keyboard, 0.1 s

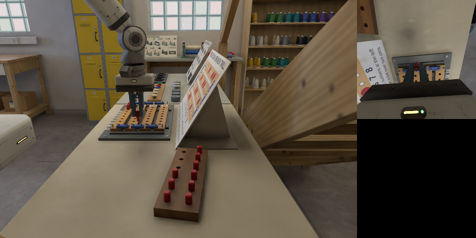R -132 249 730, 1 100 0, -100 1 2, 12. Camera 348, 0 35 94, 100 1 0

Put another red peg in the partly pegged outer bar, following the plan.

> a13 w20 x12
